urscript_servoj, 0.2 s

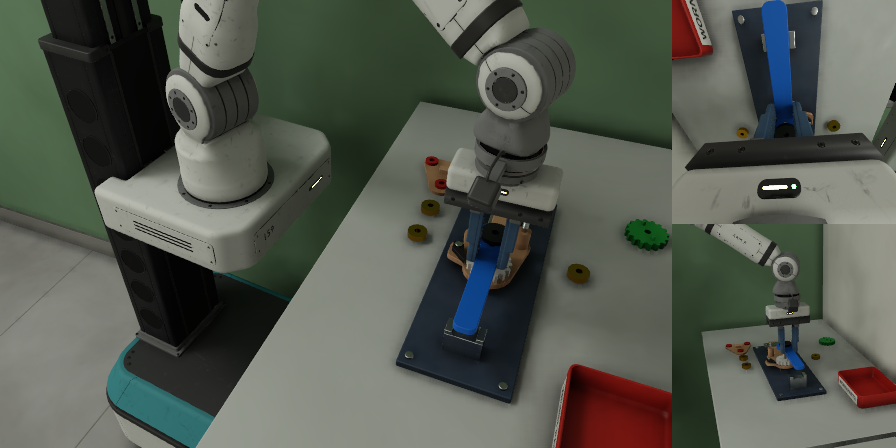R joints 13 19 106 0 55 72, 540 -110 87, 0 -1 -100, -100 -9 0, 24. Torso joints 350. Base. Camera 629 -633 562, -37 66 -65, 88 48 -1
servoj([0.2239, 0.3250, 1.8423, -0.0048, 0.9686, 1.2553])
rq_move(200)
set_torso([0.350])
set_base([0.000, 0.000, 0.0000])

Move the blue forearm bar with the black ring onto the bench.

servoj([0.2252, 0.3135, 1.8298, -0.0050, 0.9945, 1.2540])
rq_move(255)
set_base([0.000, 0.000, 0.0005])
